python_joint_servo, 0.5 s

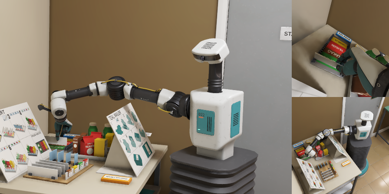R joints -28 103 46 -99 84 -59, 234 -787 932, 2 -17 -98, -90 -43 5, 0, tips 16 40 124, 25 53 126, 7 54 125, -10 43 56, -22 42 51. Torso joints 286. Base. Camera 1625 794 1470, -80 -59 -14, -60 80 5
arm.servo_j([-0.492, 1.803, 0.796, -1.720, 1.470, -1.035])
arm.gripper.move(0.000)
arm.move_thumb(0.016, 0.040, 0.124)
arm.move_index(0.025, 0.053, 0.126)
arm.move_middle(0.007, 0.054, 0.125)
arm.move_ring(-0.010, 0.043, 0.056)
arm.move_little(-0.022, 0.042, 0.051)
torso.move(0.286)
base.move(0.000, 0.000, 0.000)

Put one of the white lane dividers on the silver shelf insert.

arm.servo_j([-0.629, 1.823, 0.776, -1.612, 1.391, -1.015])
arm.move_thumb(0.018, 0.060, 0.116)
arm.move_index(0.021, 0.043, 0.121)
arm.move_middle(0.005, 0.043, 0.119)
arm.move_little(-0.021, 0.041, 0.051)
